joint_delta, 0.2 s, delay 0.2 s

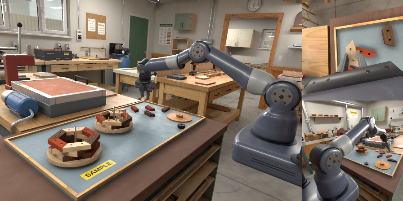R joints -3 74 28 -25 67 -94, 774 -52 964, 22 -38 -90, -95 -27 -12, 27. Torso joints 585. Base. Camera -12 900 1286, 59 -76 -27, -78 -63 7

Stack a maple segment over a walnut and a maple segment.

R426415604493585699473 B500500500
